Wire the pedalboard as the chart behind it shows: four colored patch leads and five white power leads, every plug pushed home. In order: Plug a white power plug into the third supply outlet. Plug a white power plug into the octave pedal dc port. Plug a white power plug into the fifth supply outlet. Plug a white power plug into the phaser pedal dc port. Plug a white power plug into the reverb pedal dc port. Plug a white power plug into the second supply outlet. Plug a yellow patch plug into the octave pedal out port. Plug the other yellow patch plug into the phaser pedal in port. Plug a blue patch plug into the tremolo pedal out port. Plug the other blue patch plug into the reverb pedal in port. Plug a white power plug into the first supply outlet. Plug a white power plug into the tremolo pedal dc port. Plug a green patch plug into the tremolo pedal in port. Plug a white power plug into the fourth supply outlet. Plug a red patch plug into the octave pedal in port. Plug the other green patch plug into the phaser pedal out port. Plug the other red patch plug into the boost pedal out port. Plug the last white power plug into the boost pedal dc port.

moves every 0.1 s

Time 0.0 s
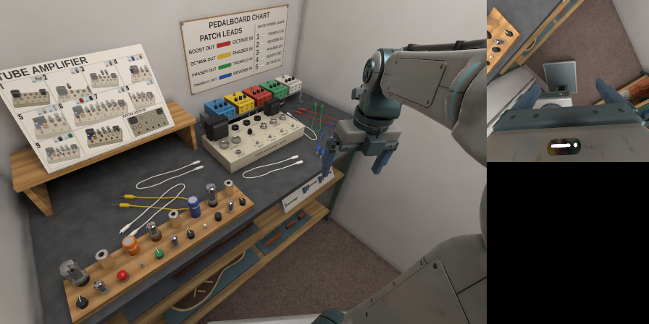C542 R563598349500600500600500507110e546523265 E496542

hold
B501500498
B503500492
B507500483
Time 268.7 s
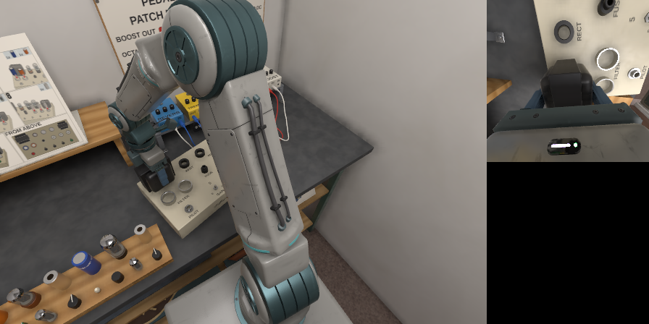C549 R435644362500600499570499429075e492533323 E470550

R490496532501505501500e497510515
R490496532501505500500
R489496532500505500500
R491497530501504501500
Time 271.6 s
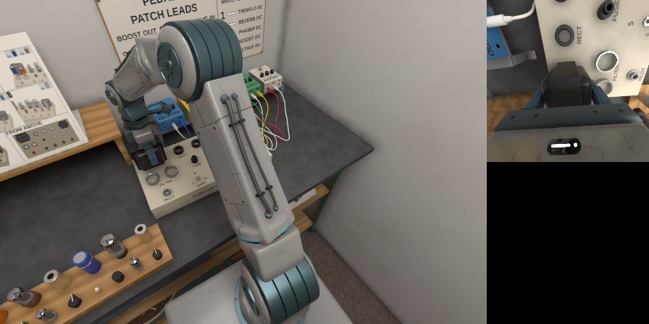C549 R426643382499600500551500414076e485542334 E470550

R506499516
R504500508501499500500
R501500501501500500514
R501501500
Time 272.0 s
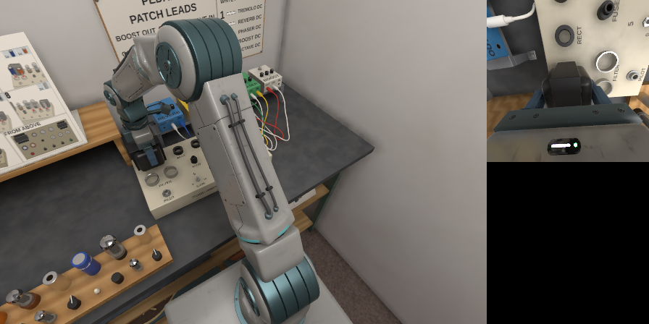C549 R426643380499600500551500414078e485541331 E470550

R501501500
R498500498500499500500
R496499497
R497500498
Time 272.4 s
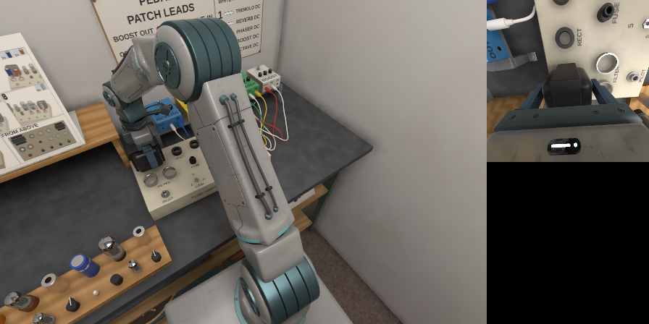C549 R426644380500600500551500414090e485541331 E470550

R499498499
R500491499500500499500
R501481499501500499500
R501471500
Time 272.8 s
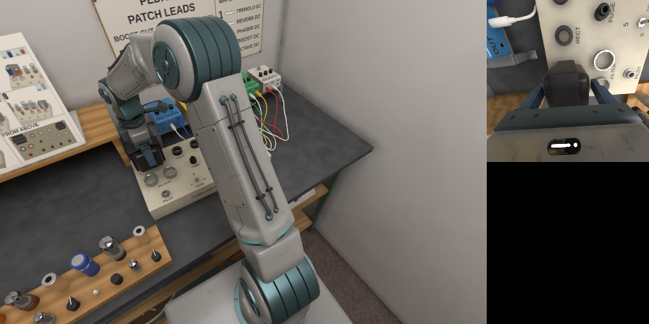C549 R425640379500600501551500414090e485540329 E470550

R503463500
R509457501e515487489
R518456504500500500493
R534472509
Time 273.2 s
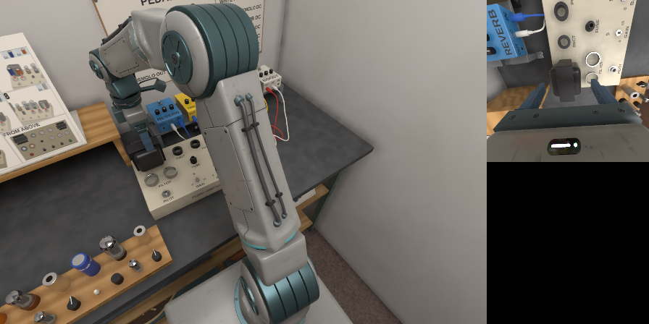C549 R430622380500600501551501414085e491534324 E470550

R547490513500500500483
R554500516
R555502516499500500484
R554504515
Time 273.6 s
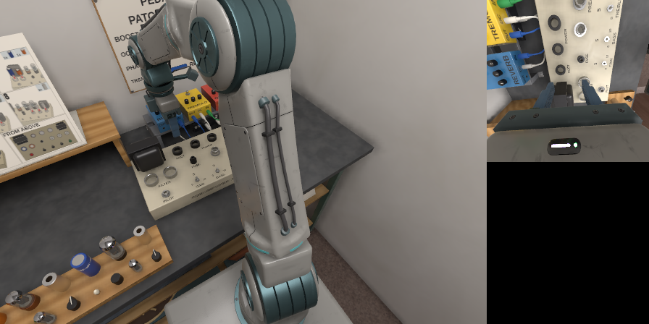C549 R452620386500600501552501414052e501530320 E470550

R554504515500500499485
R554503515
R554503516500500500496
R553505516500500500500
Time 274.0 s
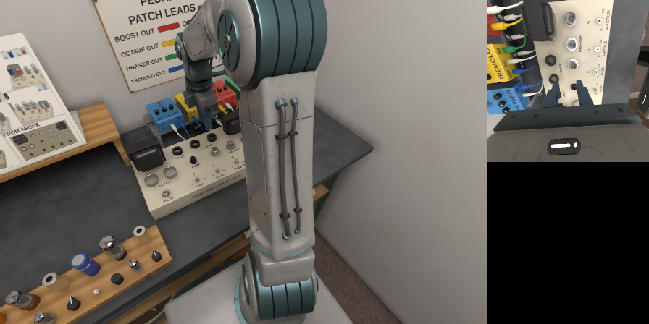C549 R475622393500600501552500414033e508529319 E470550

R551507517
R544511516e515504510
R538516516
R530518515
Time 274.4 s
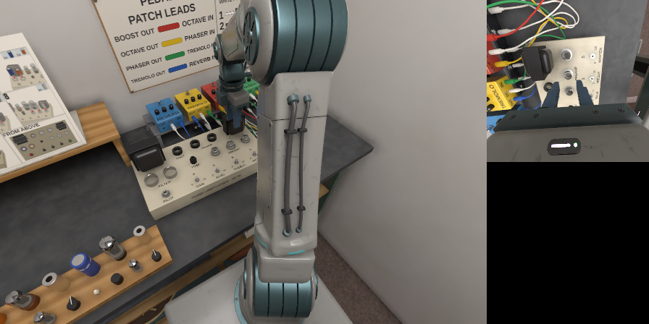C549 R495627399500600500552500414033e514530322 E470550

R522518513
R515515511
R510512508
R505507504
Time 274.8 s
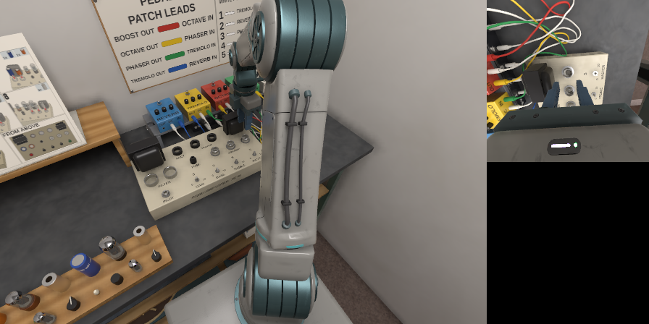C549 R502633404500600500552500414033e517533328 E470550

hold
hold
hold
R500508500
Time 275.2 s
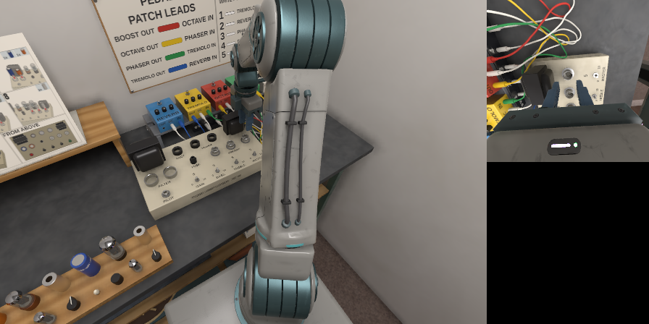C549 R503634405500600501552500414033e517533329 E470550

R500516500500501500500
R500521500
R500521500
R500519499
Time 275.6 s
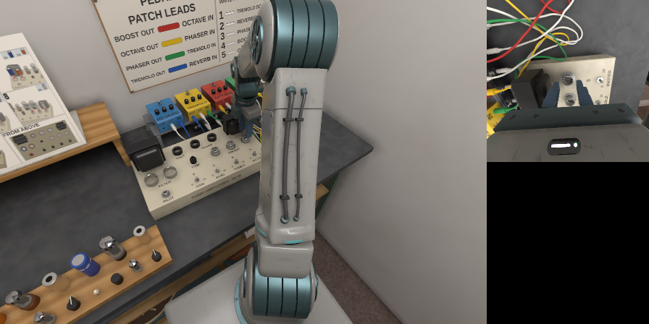C549 R503643405500600501551500414033e516536332 E470550

R500516500
R500512500
R500508500
R500504500
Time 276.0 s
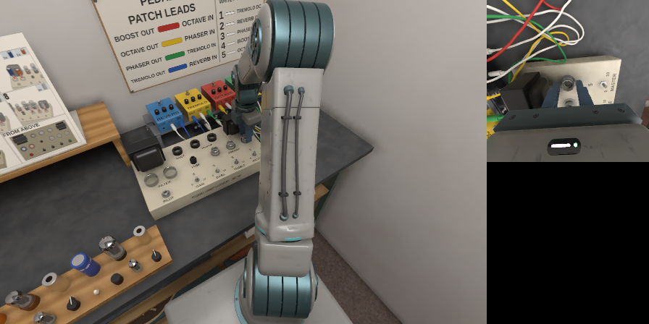C549 R503648405500600501551500414033e516537335 E470550

hold
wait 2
R499501500
R499503500
R500505500499500501500
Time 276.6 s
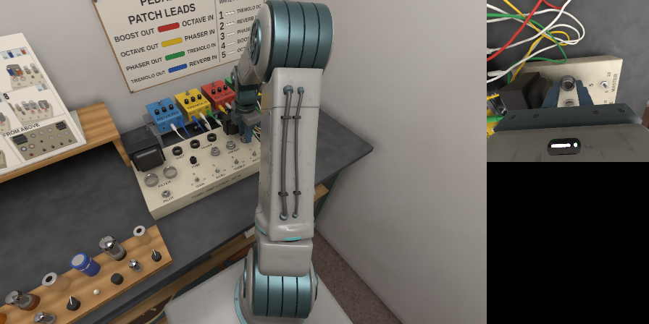C549 R503648405500600501551500414033e516538335 E470550

R500506500
R500506500
R500506499
R500500500
